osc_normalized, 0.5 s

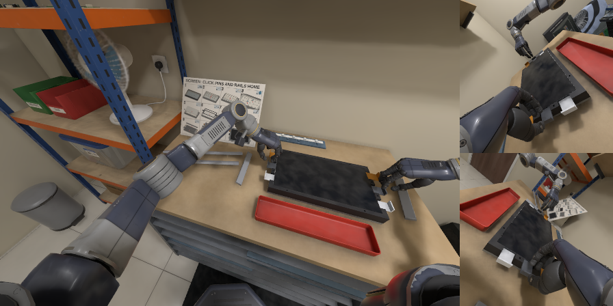R 406 -562 75, 15 9 -98, 46 87 15, 15, tips 15 32 124, 24 61 125, 6 61 125, -10 40 66, -22 39 60. L 553 -177 78, 5 -17 -98, 23 96 -16, 15, tips 15 -31 125, 24 -61 125, 6 -62 125, -10 -40 66, -21 -39 59. Base. Camera 117 -6 514, 73 -2 -68, -3 -100 0

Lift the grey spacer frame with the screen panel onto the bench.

[0.005, 0.000, -0.134, 0.000, 0.000, 0.000, 0.71, 0.000, 0.000, 0.000, 0.000, 0.000, 0.000, 0.000, 0.000, 0.000, 0.000, 0.000, 0.000, 0.000, 0.000, 0.000, 0.003, -0.001, -0.141, 0.000, 0.000, 0.000, 0.69, 0.000, 0.000, 0.000, 0.000, 0.000, 0.000, 0.000, 0.000, 0.000, 0.000, 0.000, 0.000, 0.000, 0.000, 0.000, 0.000, 0.000, 0.000]
